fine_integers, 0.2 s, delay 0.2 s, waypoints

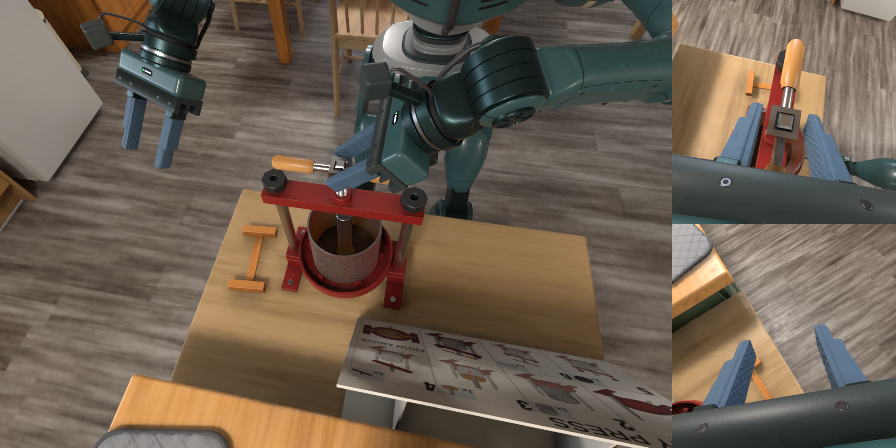R 502 -408 1069, 65 -27 -71, -38 -93 1, 56. L 508 -125 1093, -1 -71 -70, -100 1 0, 40. Base. Camera 806 -61 1472, -49 -13 -86, -19 98 -4
50175,-40842,106940,27182,-5228,11112,5644,50772,-12471,109295,17420,-17672,7323,3964,0,0,0

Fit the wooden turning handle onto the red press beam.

50178,-40839,106945,27187,-5358,11113,5644,50666,-10702,112651,17425,-17685,7313,3964,-17,2,-1
